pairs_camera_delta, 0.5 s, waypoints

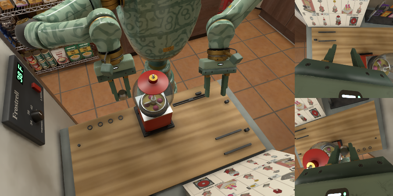R -79 -10 578, 15 81 57, -96 26 -12, 29. L 240 -19 638, 7 92 37, -100 8 -1, 46. Base. Camera 792, -4 -55 -84

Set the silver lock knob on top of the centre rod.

R: position x=+56 y=-58 z=-23 rotation rx=-1.3 ry=-17.0 rz=-26.6 grip=-29 | L: position x=+0 y=+0 z=+0
